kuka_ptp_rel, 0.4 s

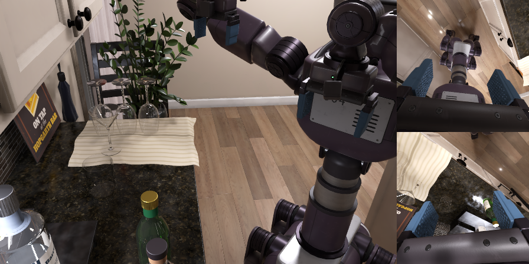R joints 155 109 -105 129 -46 111 -125, 308 -341 471, 0 0 -100, 0 100 0, 94. L joints 108 51 -60 109 -63 103 -93, 457 45 420, 0 0 -100, 0 -100 0, 94. Torso joints 266. Camera 1017 197 710, -65 -55 -52, -65 76 0

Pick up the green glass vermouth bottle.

R: PTP_REL {A1 -0.98, A2 -0.21, A3 -0.37, A4 -0.25, A5 -0.50, A6 -2.49, A7 2.31}
